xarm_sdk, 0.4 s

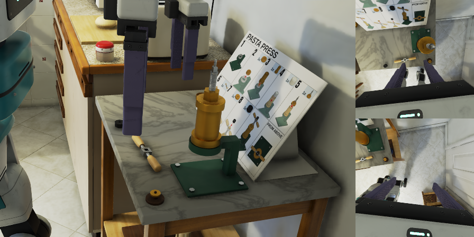R 393 -344 372, 0 0 -100, 0 -100 0, 128. L 481 52 278, 1 0 -100, 34 -94 0, 62. Base. Camera 416 -943 658, 6 89 -45, 100 -3 8
right.set_servo_cartesian([393.4, -343.9, 372.1, -179.9, 0.0, 0.0])
right.set_gripper_position(850)
left.set_servo_cartesian([481.2, 51.9, 278.3, 179.8, -0.8, 20.0])
left.set_gripper_position(412)
base.move(0.0, 0.0, 0.0)

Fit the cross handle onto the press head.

right.set_servo_cartesian([393.3, -344.1, 372.2, -180.0, 0.0, 0.0])
left.set_servo_cartesian([443.7, 80.3, 175.7, 180.0, -0.1, 69.2])
left.set_gripper_position(332)
